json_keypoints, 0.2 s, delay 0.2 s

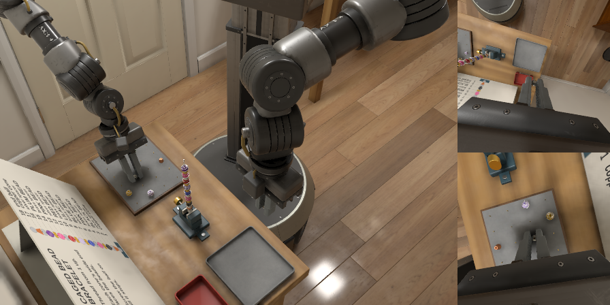R 503 -95 27, 19 36 -91, 88 -47 0, 11. L 610 281 278, 0 -1 -100, 40 92 -1, 11. Base. Camera 1091 430 1045, -57 -26 -78, -41 91 0
{"right": {"points": [480.2, -138.0, 136.7, 489.3, -87.7, 27.0, 516.6, -102.2, 27.0]}, "left": {"points": [609.7, 281.8, 397.6, 615.8, 295.1, 277.5, 603.6, 267.1, 277.6]}, "base": [0.0, 0.0, 0.000]}

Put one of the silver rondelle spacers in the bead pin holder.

{"right": {"points": [480.9, -138.8, 136.3, 483.3, -84.5, 27.0, 523.1, -105.6, 26.7]}, "left": {"points": [609.6, 281.8, 397.6, 613.7, 290.5, 277.5, 605.5, 271.8, 277.6]}}
